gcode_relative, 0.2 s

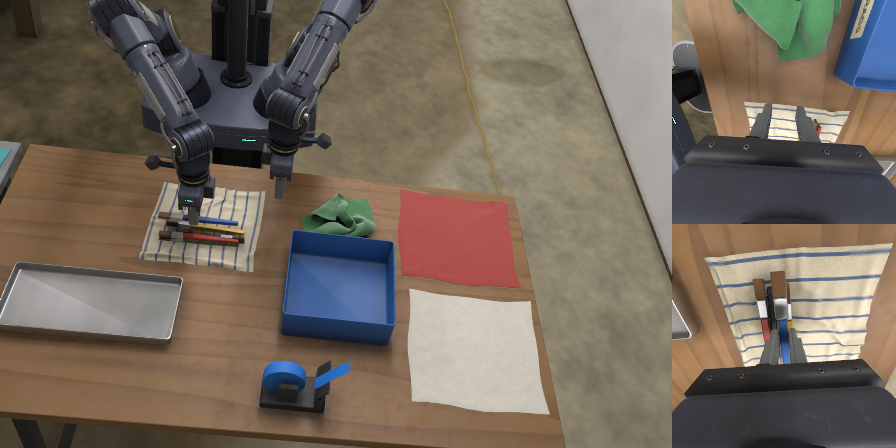R 522 -26 54, 0 0 -100, -100 1 0, 13. L 457 159 111, 0 0 -100, 100 0 0, 34. Base. Camera 1624 181 1248, -68 7 -73, -3 99 12

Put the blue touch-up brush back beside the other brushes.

T1 G91 G1 X3.3 Y11.0 Z-9.0 A0.0 B0.0 C0.0 S9.7
T2 G91 G1 X0.0 Y0.0 Z0.0 A0.0 B0.0 C0.0 S34.4
